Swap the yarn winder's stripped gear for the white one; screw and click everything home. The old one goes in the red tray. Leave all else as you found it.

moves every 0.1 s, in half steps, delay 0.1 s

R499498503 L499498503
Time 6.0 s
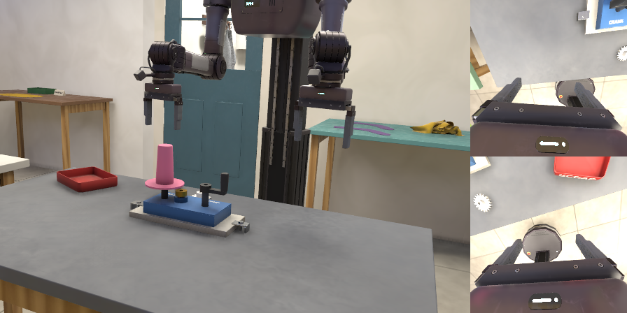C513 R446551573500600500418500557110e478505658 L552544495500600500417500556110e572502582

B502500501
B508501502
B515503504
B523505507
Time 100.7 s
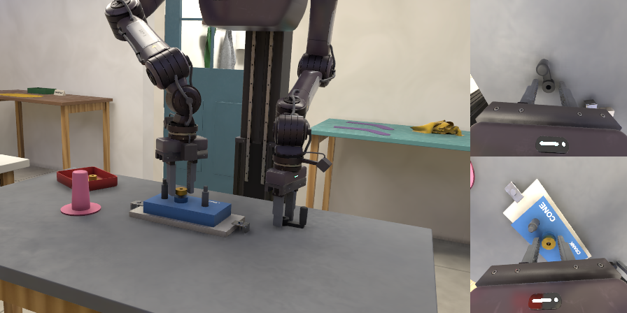C513 R472577488500600500577500564037e429476540 L533591486500600500441500419042e558502566

R499498503500394500500
R501498502500394500500
R501498502500402500500
R499498503500440500500
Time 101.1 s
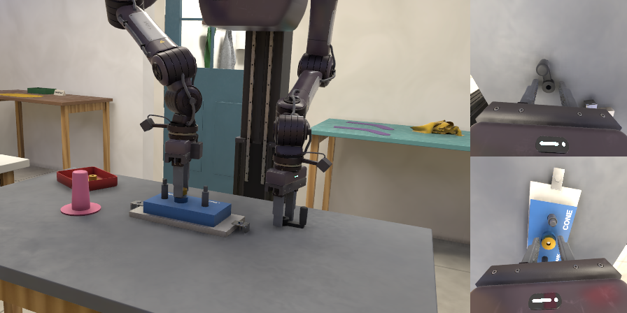C513 R472577488500600500506500600037e429469535 L533591486500600500441500419042e558502566

R499498503500480500500
hold
hold
R499498504500500500463
hold
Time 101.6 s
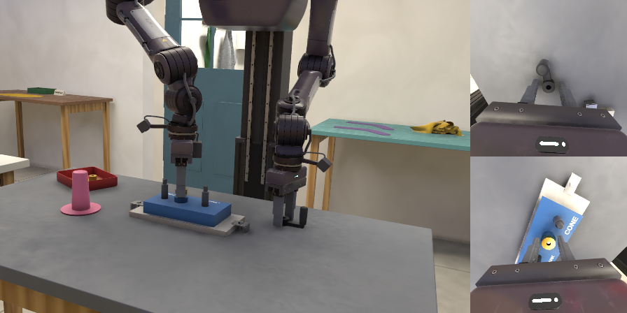C513 R472577488500600500489500599037e429466533 L533591486500600500441500419042e558502566

hold
hold
hold
hold
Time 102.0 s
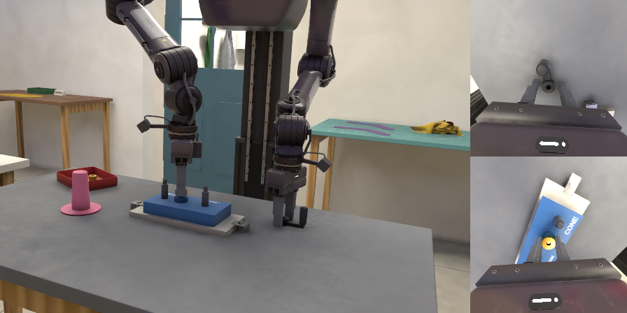C513 R472577488500600500489500599025e429466533 L533591486500600500441500419042e558502566

R499498504500508500500
R501498504500546500500e500520513
R501498504500586500500
R501498502499604498500
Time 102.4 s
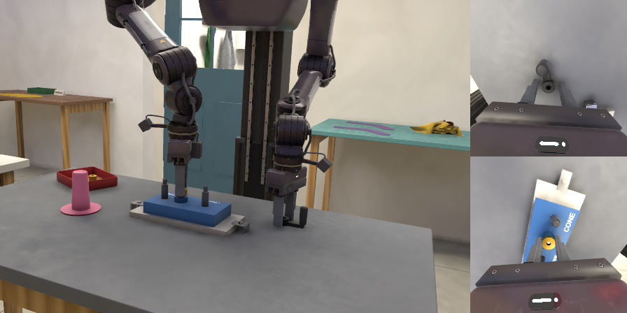C513 R472577488500600500523500597025e428470536 L533591486500600500441500419042e558502566

R501498502499608498500
R501498502500608500500
R501498502500606500500
R501498502500606500500
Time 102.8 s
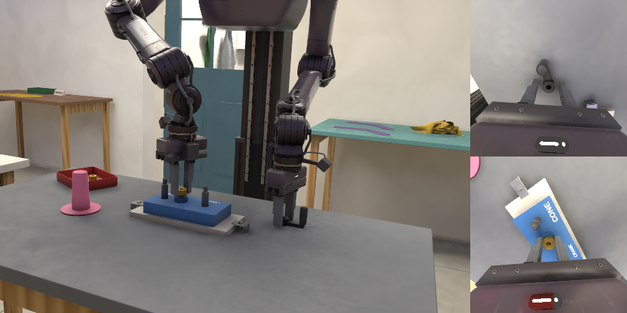C513 R472577488500600500582500558025e429475540 L533591486500600500441500419042e558502566

R501498502500608500500
R501498502500608500500
R499498503500606500500
R498498501500606500500
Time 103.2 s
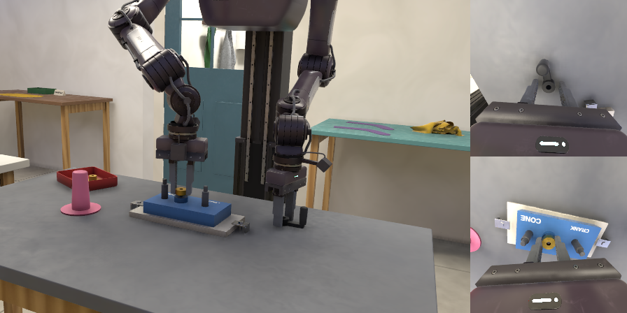C513 R472577489500600500598500479025e430481545 L533591486500600500441500419042e558502566

R498498501500606500500e518530526
R498498501500606500500
R498498501500608500500
R499498503500608500500
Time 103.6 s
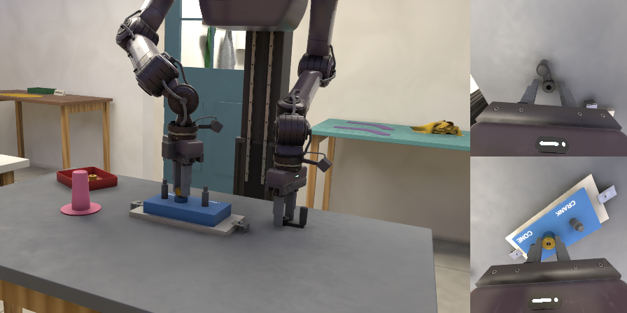C513 R472577488500600500551500414025e433487550 L533591486500600500441500419042e558502566

R499498503500606500500
R499498503500606500500
R499498503500606500500
R499498503500606500500
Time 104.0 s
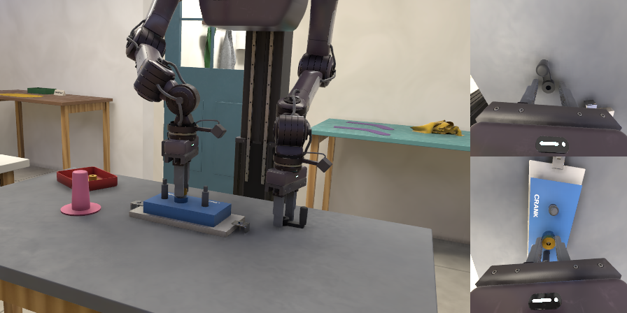C513 R472577488500600500471500404025e437493557 L533591486500600500441500419042e558502566

R499498503500606500500
R499498503500606500500
R499498503500606500500
R499498503500606500500
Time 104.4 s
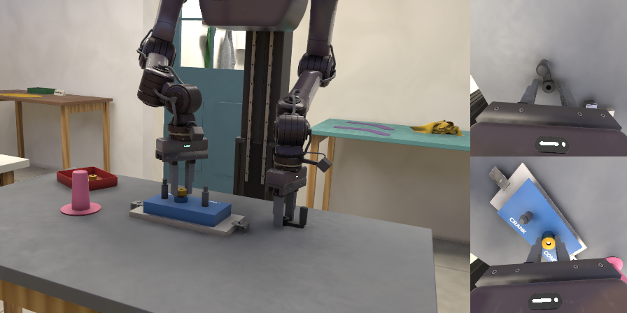C513 R472577488500600500406500465025e446499566 L533591486500600500441500419042e558502566

R499498503502606499500
R499498503502606499500
R499498503500606500500
R501498502500606500500
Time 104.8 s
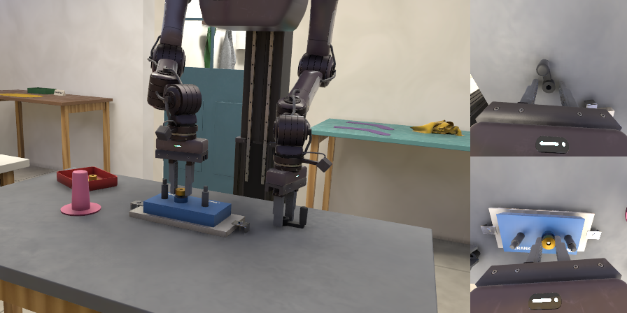C513 R472577488500600500407500536025e451502571 L533591486500600500441500419042e558502566

R501498502500606500500
R501498502499606498500
R501498502499606498500
R501498502500606500500
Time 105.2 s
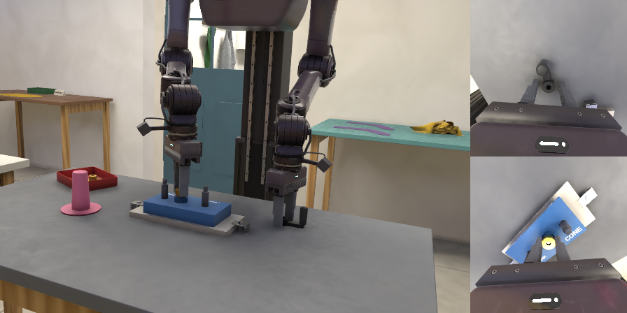C513 R472577488500600500463500593025e456503575 L533591486500600500441500419042e558502566

R501498502500598500500
R501498502499560498500
hold
hold
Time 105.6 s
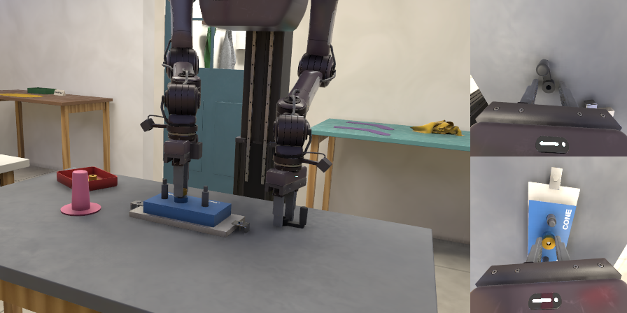C513 R472577489500600500521500598025e460503577 L533591486500600500441500419042e558502566

R501498502500498500511
hold
hold
hold
hold
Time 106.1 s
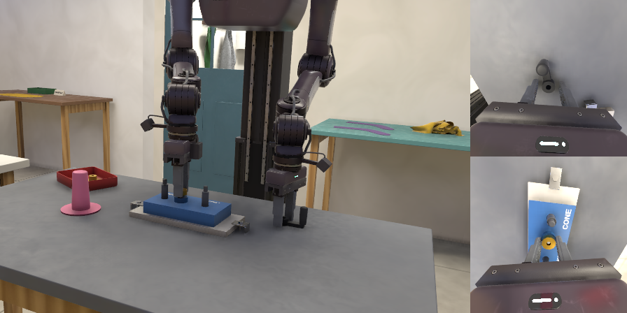C513 R472577489500600500520500598036e460503576 L533591486500600500441500419042e558502566

hold
R501500502500494500500
R501500502500454500500
R499498503500414500500
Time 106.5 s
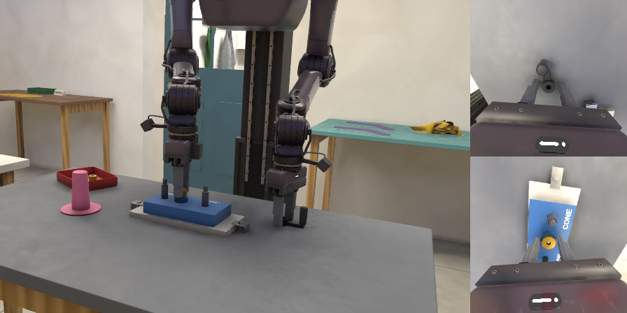C513 R472577488500600500513500599036e460503576 L533591486500600500441500419042e558502566

R497498503500396500500
R498498501499394498500e474496488
R500498500499394498500
R499500503500394500500
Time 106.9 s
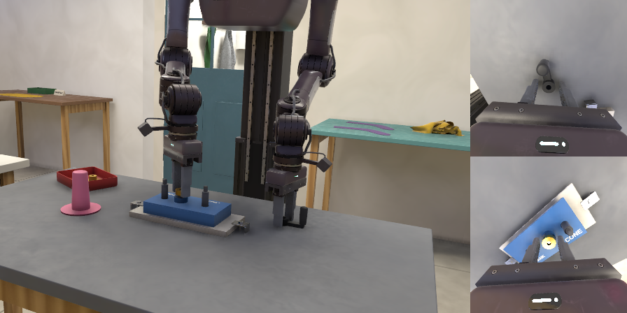C513 R472577488500600500439500579036e456503575 L533591486500600500441500419042e558502566

R501498504500394500500
R501498504500394500500
R501498502500396500500
R499498503500394500500
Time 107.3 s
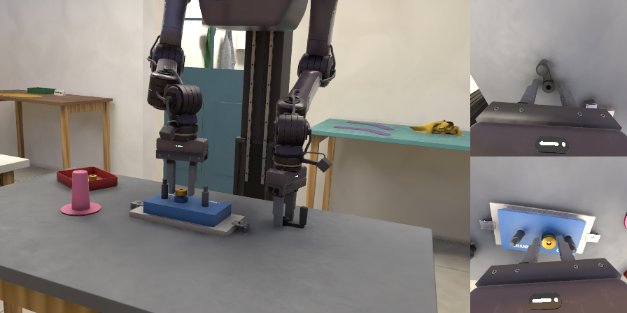C513 R472577488500600500400500498036e449501569 L533591486500600500441500419042e558502566

R499500503502394499500
R499500503502396499500e466478457
R501498502499394498500
R499498503500394500500
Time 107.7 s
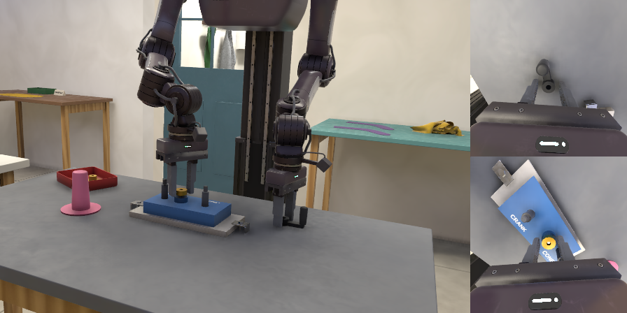C513 R472577488500600500434500425036e442497561 L533591486500600500441500419042e558502566

R501498502500396500500
R501498502500394500500
R499498503500394500500
R499498503500394500500
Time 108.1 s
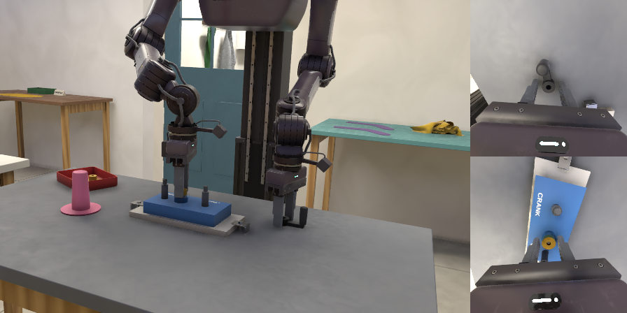C513 R472577488499600500500500400036e437492556 L533591486500600500441500419042e558502566

R501498502500394500500
R501498502500394500500
R499498503500394500500
R499498503500394500500
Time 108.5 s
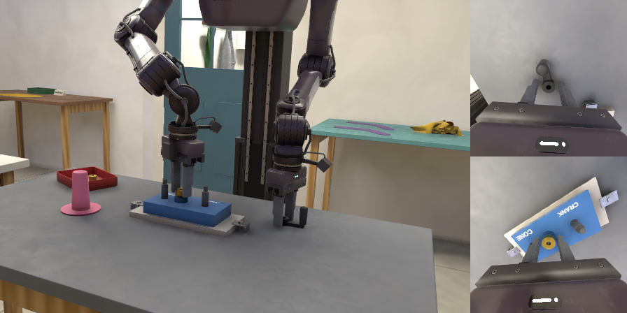C513 R472577488499600500573500432036e432486549 L533591486500600500441500419042e558502566

R501498502500394500500
R501498502502394499500
R501498502500394500500
R501498502499394498500
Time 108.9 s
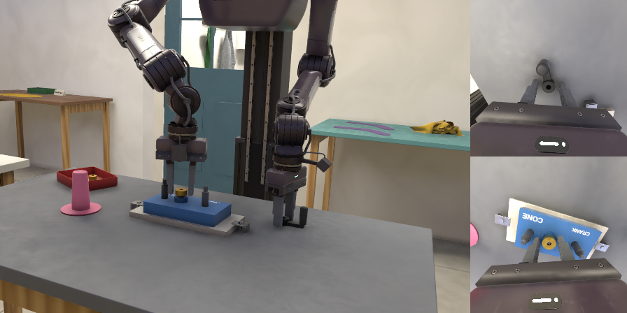C513 R472577488499600500600501507036e430480544 L533591486500600500441500419042e558502566

R501498502499394498500
R501498502500394500500
R499498503500394500500
R501498502500392500500
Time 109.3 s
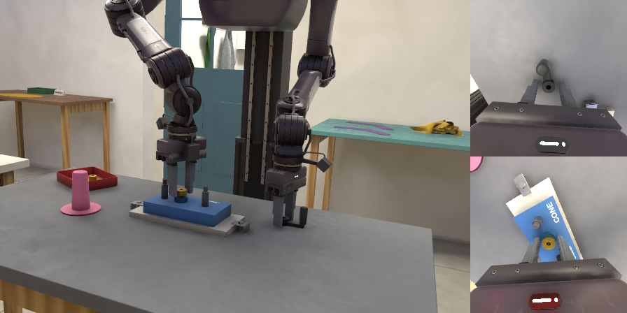C513 R472577488500600500563500578036e429473539 L533591486500600500441500419042e558502566

R501498502500394500500e506476481
R501498502500402500500
R499498504500440500500
R499498503500480500500
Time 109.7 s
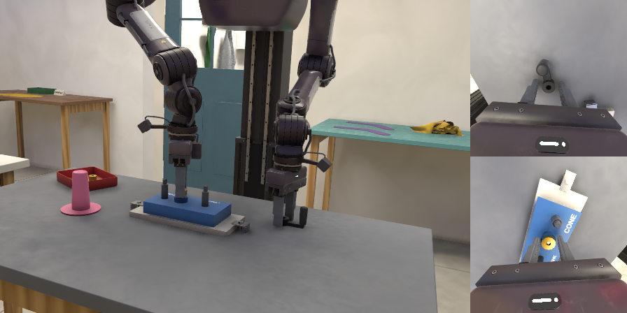C513 R472577488500600500493500600036e429468534 L533591486500600500441500419042e558502566

hold
R499498503500500500500
R501498502500500500464
hold
hold
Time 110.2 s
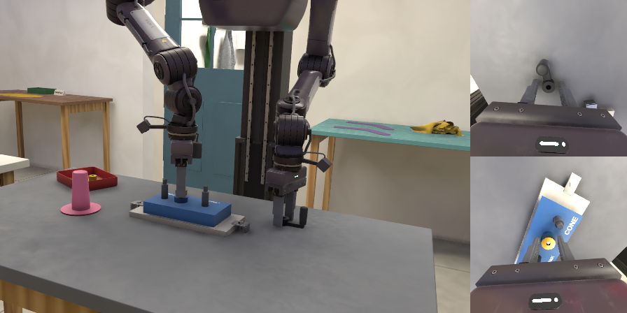C513 R472577488500600500489500599036e429467534 L533591486500600500441500419042e558502566

hold
hold
hold
R499498503500508500500
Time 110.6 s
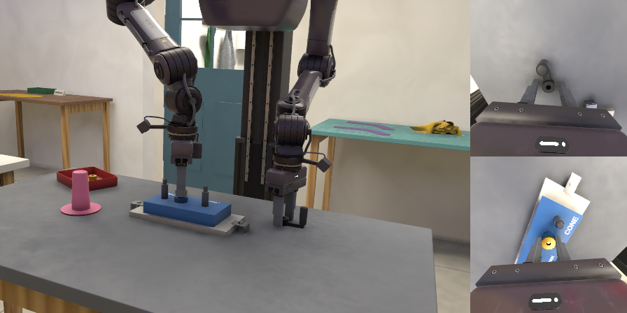C513 R472577488500600500489500599027e429467534 L533591486500600500441500419042e558502566

R499498503500546500500
R499498503500586500500
R501498502500604500500
R501498502500606500500
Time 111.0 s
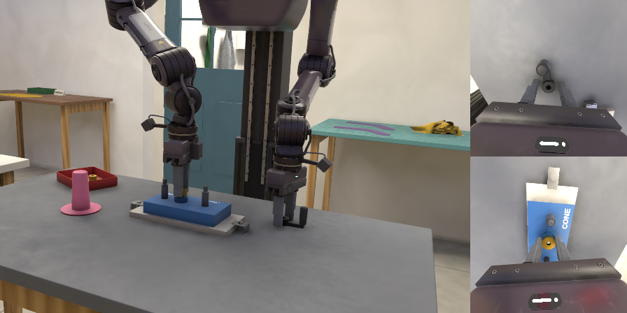C513 R472577488500600500533500594027e429469536 L533591486500600500441500419042e558502566

R501498502498606501500
R501498502498608501500
R501498502500608500500
R501498502500606500500
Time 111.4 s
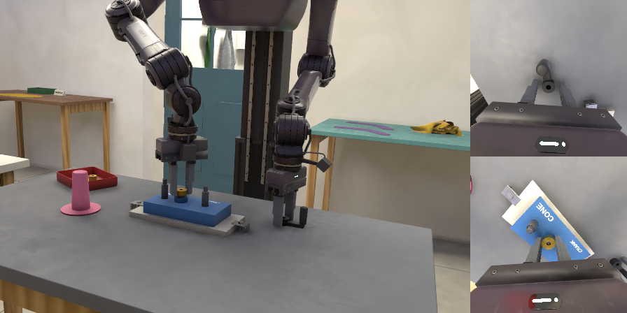C513 R472577488500600500592500540027e429476541 L533591486500600500441500419042e558502566

R499498503500606500500
R499498503500606500500
R499498503500606500500e515530524
R499498503500608500500
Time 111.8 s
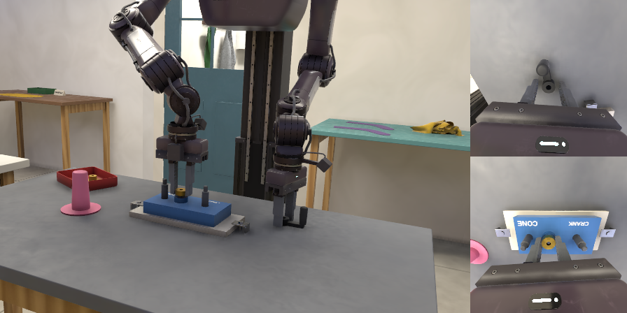C513 R472577488500600500592500460027e430482546 L533591486500600500441500419042e558502566

R499498503500608500500
R499498503500606500500
R499498503500606500500
R499498503500606500500
